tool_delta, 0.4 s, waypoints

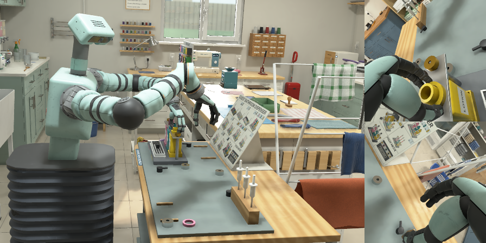R 96 357 1457, 0 100 0, 87 0 49, 52, tips 13 7 104, 20 71 105, 5 72 105. L -6 480 1800, -2 100 -1, -64 -1 77, 34, tips 12 -15 104, 20 -62 105, 5 -61 105. Base. Camera 631, 1 24 97, 100 -5 0

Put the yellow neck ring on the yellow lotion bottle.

R500500500500500500501t500500500i500500500m500500500 L500500500500500500503t500502500i500499500m500499500 B500500500
